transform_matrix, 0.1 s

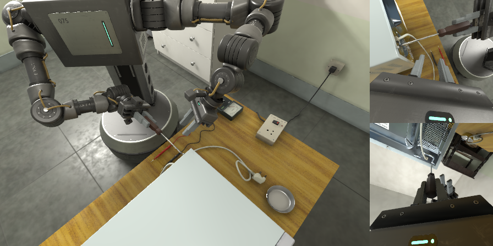R 425 241 253, 71 71 1, -57 58 -59, 22. L 454 367 267, 21 -60 -77, -97 -24 -8, 35. Camera 821 407 801, -58 -6 -81, -3 100 -6
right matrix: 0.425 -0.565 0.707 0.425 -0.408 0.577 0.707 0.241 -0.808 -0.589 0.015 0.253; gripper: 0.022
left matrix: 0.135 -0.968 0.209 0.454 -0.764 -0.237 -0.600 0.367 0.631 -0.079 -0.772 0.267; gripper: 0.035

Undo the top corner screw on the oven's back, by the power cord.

right matrix: 0.642 -0.317 0.699 0.428 -0.616 0.331 0.715 0.243 -0.457 -0.889 0.017 0.253; gripper: 0.012
left matrix: 0.135 -0.968 0.209 0.454 -0.764 -0.236 -0.601 0.367 0.631 -0.079 -0.772 0.267
